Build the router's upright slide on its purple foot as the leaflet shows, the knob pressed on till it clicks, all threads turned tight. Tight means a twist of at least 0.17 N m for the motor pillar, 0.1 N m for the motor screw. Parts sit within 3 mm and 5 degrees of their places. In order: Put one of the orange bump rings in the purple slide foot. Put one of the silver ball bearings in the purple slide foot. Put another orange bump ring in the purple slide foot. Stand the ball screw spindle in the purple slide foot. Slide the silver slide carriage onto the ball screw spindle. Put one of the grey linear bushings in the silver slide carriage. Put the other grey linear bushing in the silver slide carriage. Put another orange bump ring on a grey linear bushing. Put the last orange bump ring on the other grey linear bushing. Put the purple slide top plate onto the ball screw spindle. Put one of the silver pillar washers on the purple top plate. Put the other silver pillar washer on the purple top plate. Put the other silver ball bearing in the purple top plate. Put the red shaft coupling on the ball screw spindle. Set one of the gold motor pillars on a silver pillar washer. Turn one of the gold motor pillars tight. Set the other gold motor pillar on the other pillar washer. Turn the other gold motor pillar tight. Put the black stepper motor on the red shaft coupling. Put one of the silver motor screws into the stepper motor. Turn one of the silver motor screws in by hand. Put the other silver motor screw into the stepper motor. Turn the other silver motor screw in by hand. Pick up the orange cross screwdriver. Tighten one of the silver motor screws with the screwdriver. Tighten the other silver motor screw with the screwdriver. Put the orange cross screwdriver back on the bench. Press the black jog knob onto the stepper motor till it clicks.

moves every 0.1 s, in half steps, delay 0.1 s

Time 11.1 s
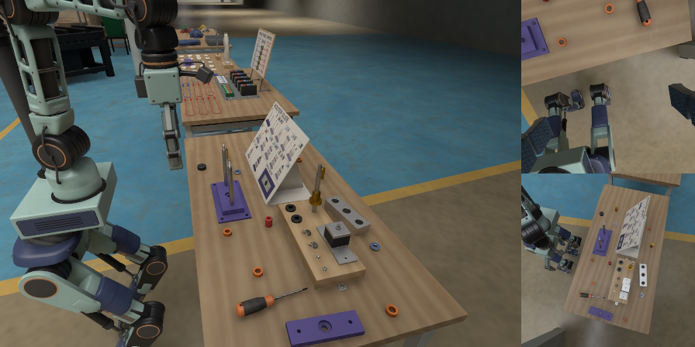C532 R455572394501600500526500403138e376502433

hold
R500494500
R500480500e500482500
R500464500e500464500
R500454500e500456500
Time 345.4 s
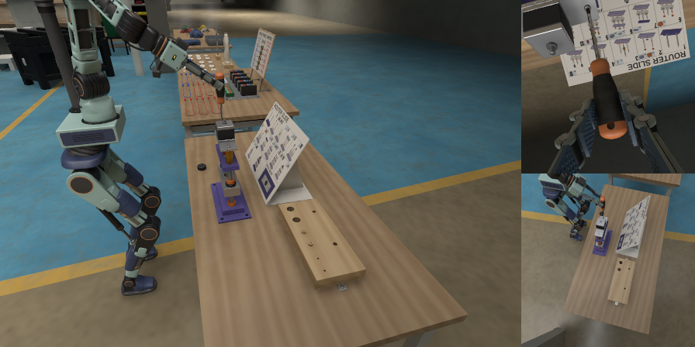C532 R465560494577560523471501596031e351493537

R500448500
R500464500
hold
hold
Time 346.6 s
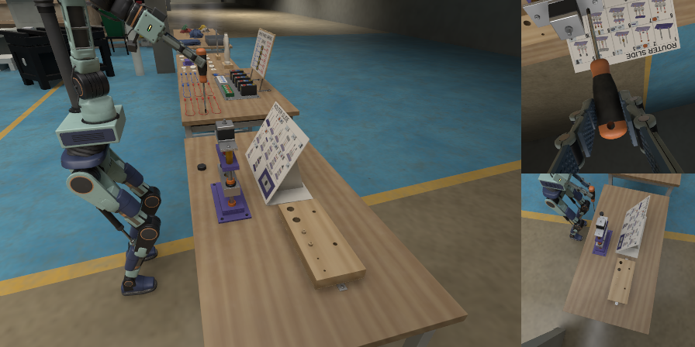C532 R452540486576561522471501596031e344491539

R530504430
R549518424e555532434
R555526425e554538432
R548528438
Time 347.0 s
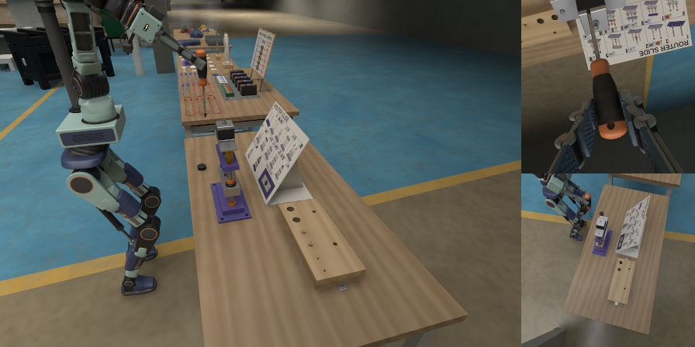C532 R456540471575562523470501595031e354496528

R533524461
R517514482
hold
hold
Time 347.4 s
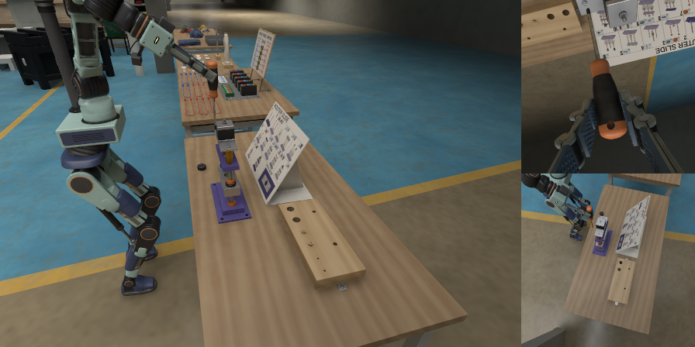C532 R464545461576561523470501596031e362502518

hold
hold
B500498500
B501494500
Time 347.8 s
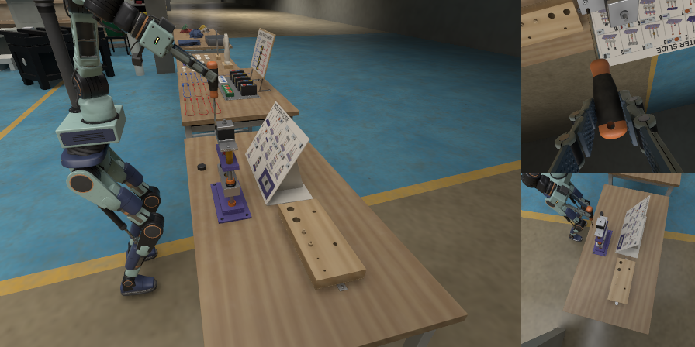C532 R464545461576561523471501596031e362502519

B503489500
B504484500
B504479500
B505475500
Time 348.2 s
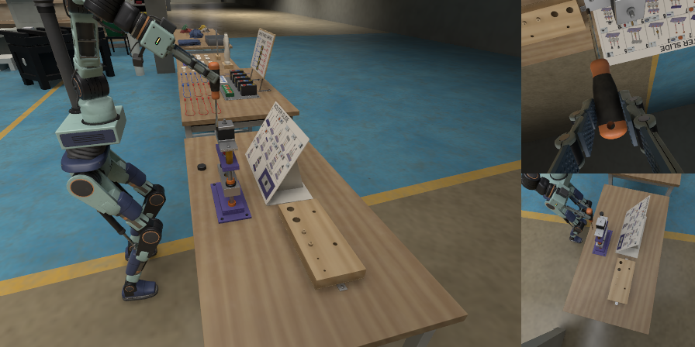C532 R466545458576561522471501596031e364502515

B506472500
B506470500
B506467500
B507465500
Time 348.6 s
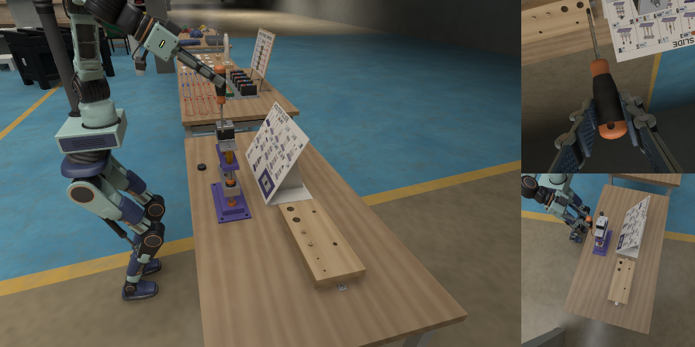C532 R472545447576561522471501596031e369502504

B508463499
B508462499
B508462500
B508463500
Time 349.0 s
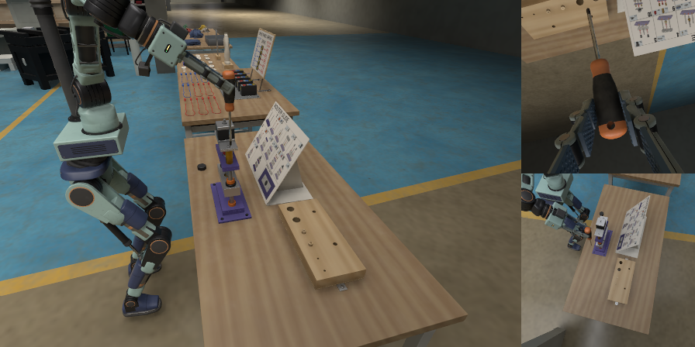C532 R479545432576561522471501596031e376502490

B507464500
B507466500
B506468500
B506471500
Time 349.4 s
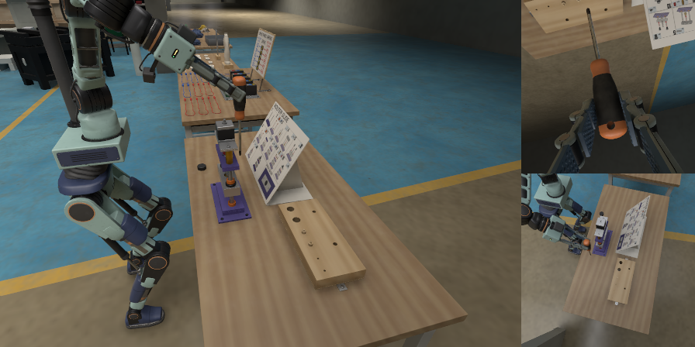C532 R486545418576561522471501596031e384502476

B505475500
B505478500
B504482500
B503486500
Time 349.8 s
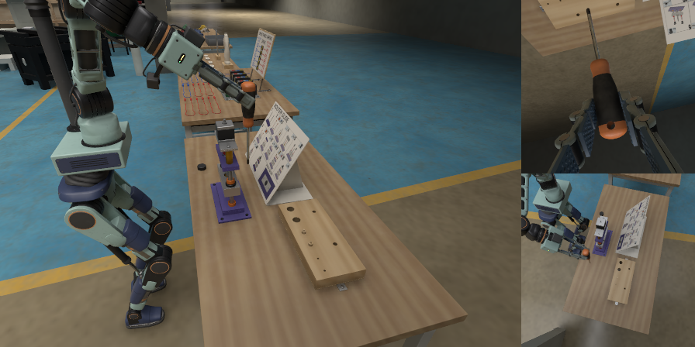C532 R491545408576561523471501596031e389502465

B502491500
hold
hold
hold
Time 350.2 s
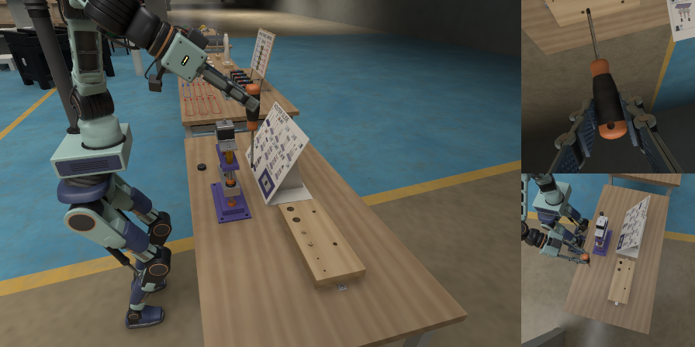C532 R494545404576561523471501596031e391502461

hold
hold
R497524489489492499500
R494552478478484495500
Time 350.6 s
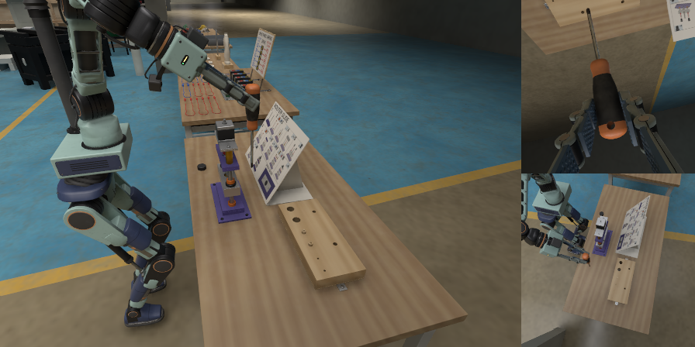C532 R493545404576561522471501596031e391502462

R495580468465472492500
R496596461452462492500
R499606461441454490500
R501606462433448488500
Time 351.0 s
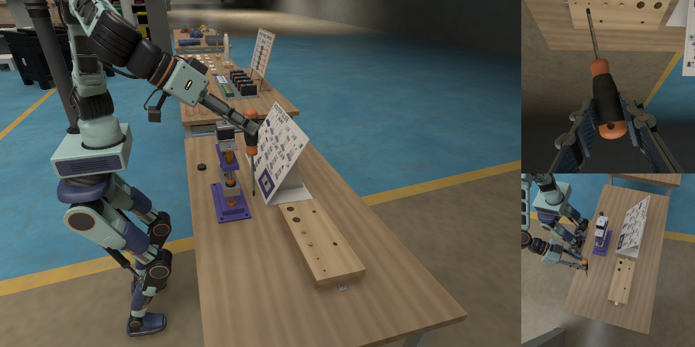C532 R493560398575563521454526585031e393505456

R499600465431444489500
R498596467431442489500
R500594468432440490500
R500590468431440492500
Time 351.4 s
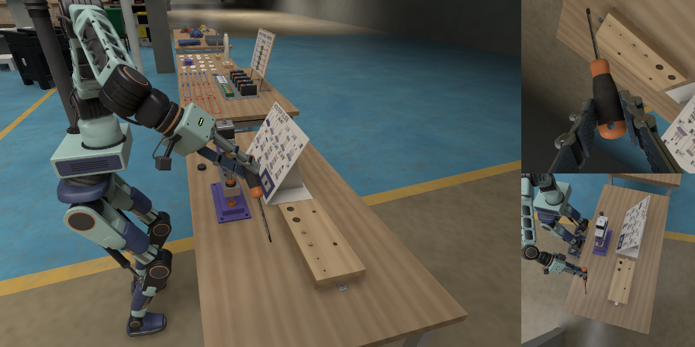C532 R493583390572567518432563536031e397512448

R501590469431438492500
R501588469431438492500
R501588469433436493500
R500588468433436493500
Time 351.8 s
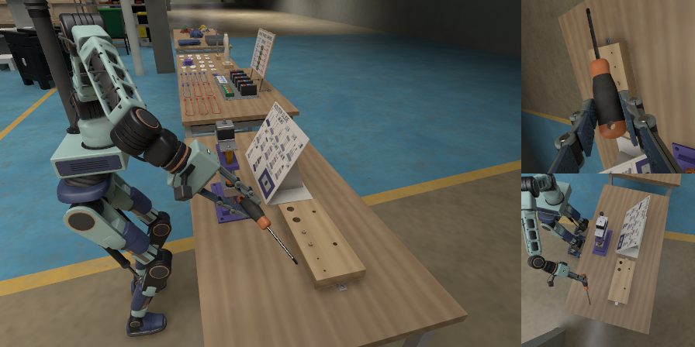C532 R493602383568572515434569470031e399521440

R500588468435436494500
R501590469437434495500
R502596467437432495500
R502600464438432496500
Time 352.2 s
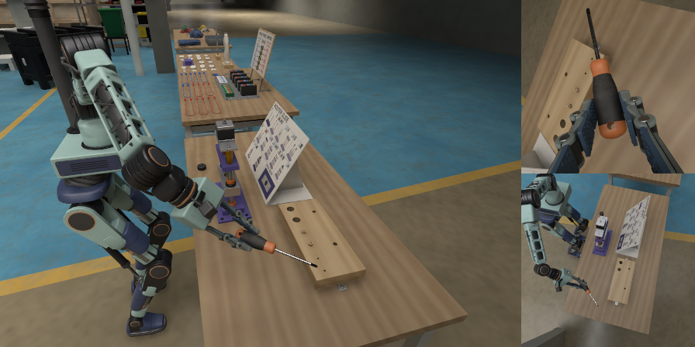C532 R493622376564576512466543416031e401532432

R500600463443436496500
R500602463445438497500
R502606464451444498500
R502598467460454498500
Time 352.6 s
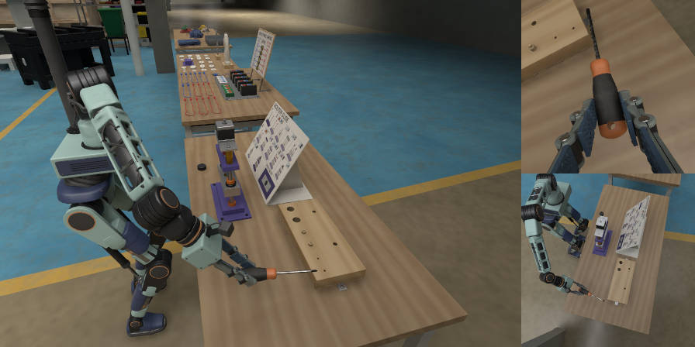C532 R493644368560579510513502401031e403549424

R501576478474470497500
R500548488485486498500
R498530495494496499500
R501520498
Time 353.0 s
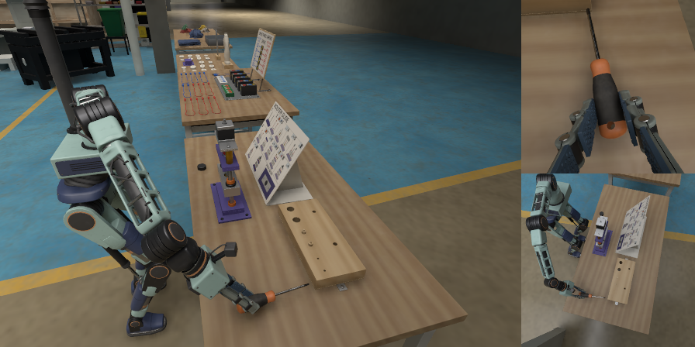C532 R493661363559581507537482409031e405564420

R500510500
hold
R499500502500500500500
hold
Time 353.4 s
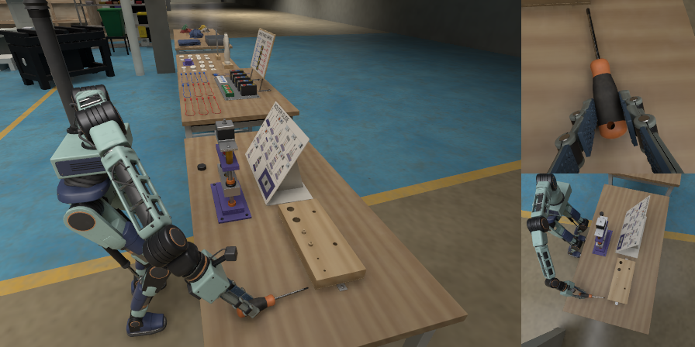C532 R493664363559581507537481409031e405566420

R500500500500500500513
hold
hold
hold
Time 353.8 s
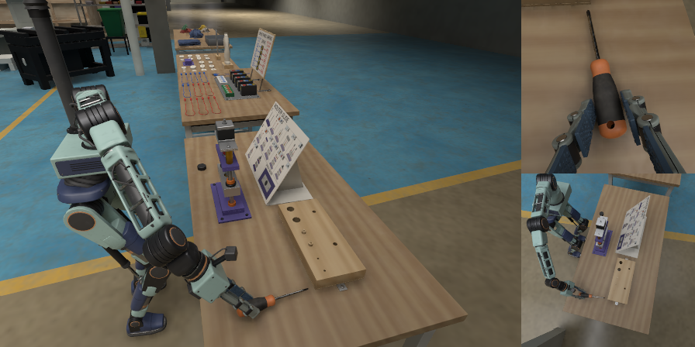C532 R493664363559581507537481409041e405566420

hold
hold
hold
R500482504
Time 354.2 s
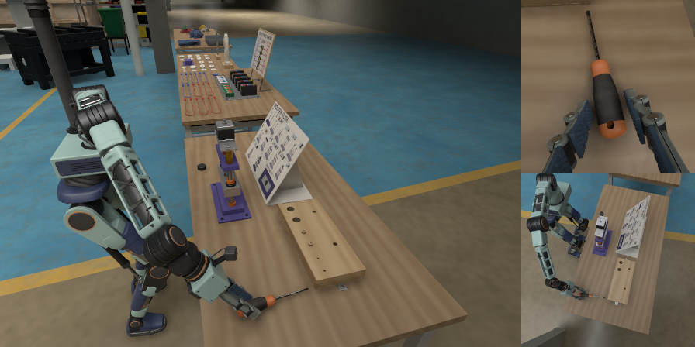C532 R493664363559581507537481409044e405566420

R497460510
R490440517499500502500
R482438529500500504500
R467444548501502510500
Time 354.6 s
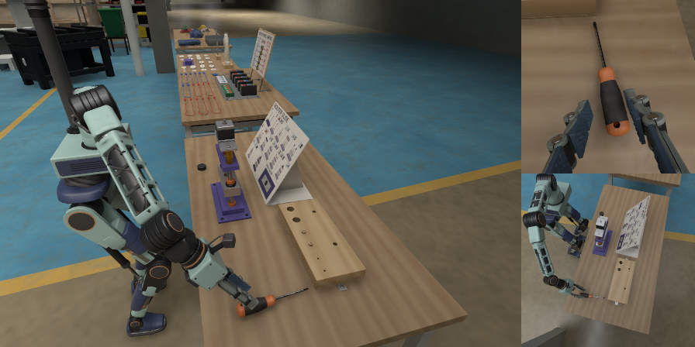C532 R492655366558581506537481409044e403558421

R450452569502502513500
R440464583501502514500
R437478589501504514500e487406552
R435490592502504517500
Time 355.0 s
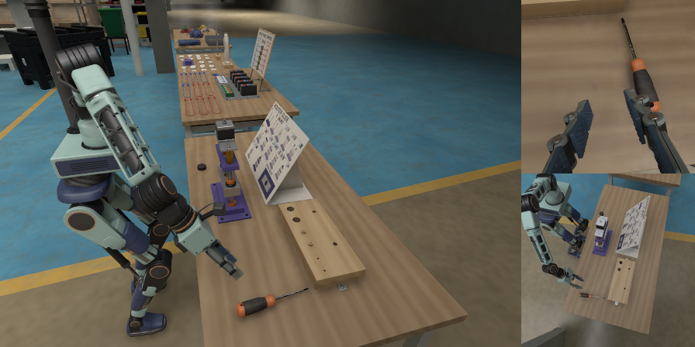C532 R481646381551586505536484408044e399535428

R433496591501504519512
R432500590502504522500
R431504592502504522500
R432506593501504523500
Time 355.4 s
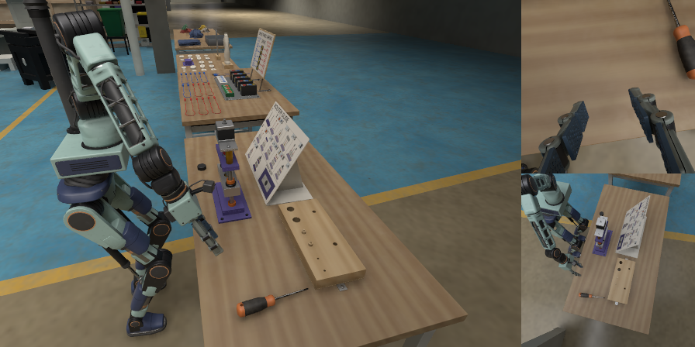C532 R467645401540592504534489407056e397519440

R433508591501504523500
R439508594501504523500
R442508596499506522500
R448508602500506521500
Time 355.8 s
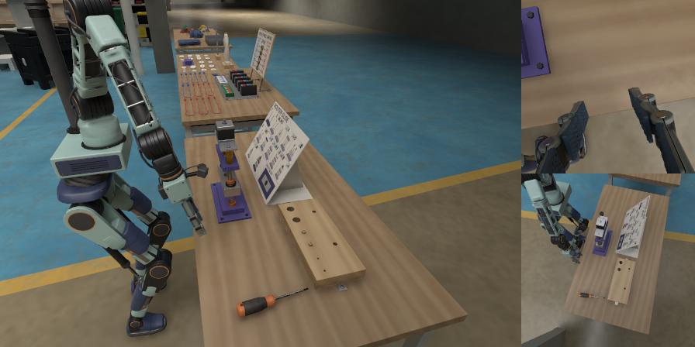C532 R453646421526597502531494405056e398509455

R452508604500506521500
R455508601500506521500
R461508604498504520500
R466508607499504518500
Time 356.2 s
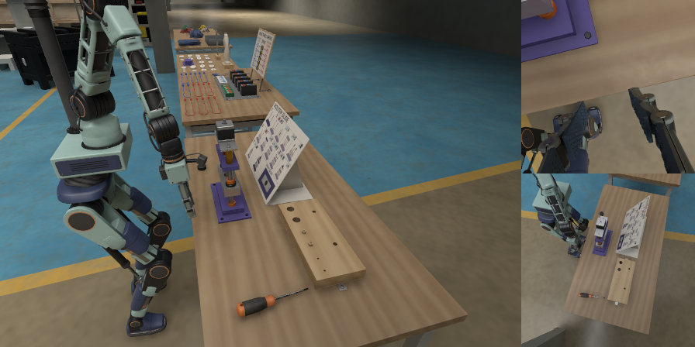C532 R443648444512599501527497404056e401503471

R471508610498504515500
R476508610500504512500
R479508612501502510500
R485506610
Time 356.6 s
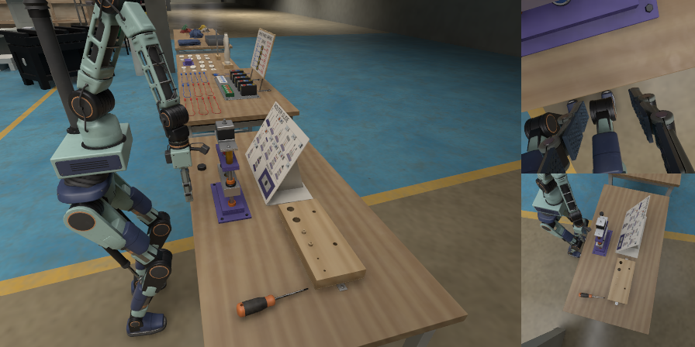C532 R438649465503600500525499403056e403501487

R491506612501500503500
R493506611e496500569
R496508614
R499508614
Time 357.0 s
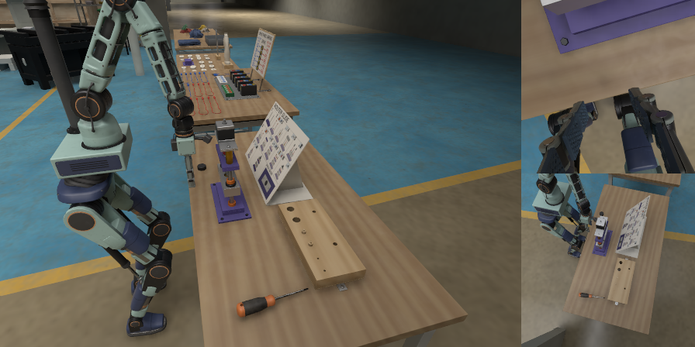C532 R436651492501600499524499403056e403500502

R500506612
R501506613
R501508613
R501510610
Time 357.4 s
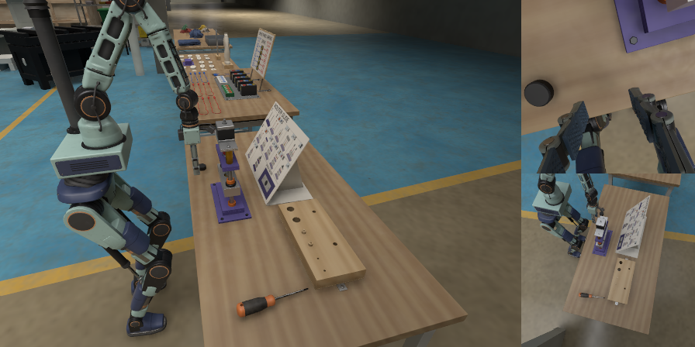C532 R436653517501600499525499403056e401502517

R501510610
R500512591
R501512564
R499508534
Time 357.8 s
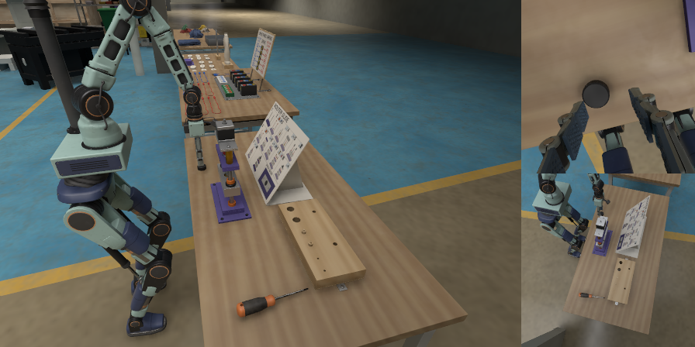C532 R436655538500600500525500403056e398505531

hold
hold
hold
R502522501
